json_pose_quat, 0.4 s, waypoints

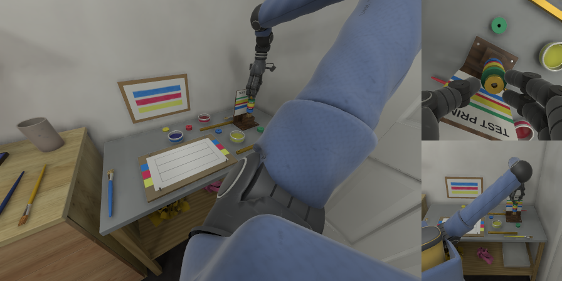R 243 -941 220, 1 0 -100, 17 99 1, 30, tips 0 -27 176, 15 26 178, -15 26 178. Base. Head -63 37. Camera 90 -86 504, 36 -71 -61, -89 -46 0
{"arm": {"position": [0.243, -0.941, 0.220], "rotation": [0.005, 0.086, 0.996, 0.003], "gripper": 0.030, "thumb": [0.000, -0.027, 0.176], "index": [0.015, 0.026, 0.178], "middle": [-0.015, 0.026, 0.178]}, "base": [0.000, 0.000, 0.000], "head": [-1.098, 0.647]}

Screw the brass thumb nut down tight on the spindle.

{"arm": {"position": [0.243, -0.942, 0.220], "rotation": [0.004, 0.059, 0.998, 0.003], "gripper": 0.029, "thumb": [0.000, -0.026, 0.176], "index": [0.015, 0.025, 0.178], "middle": [-0.015, 0.025, 0.178]}}
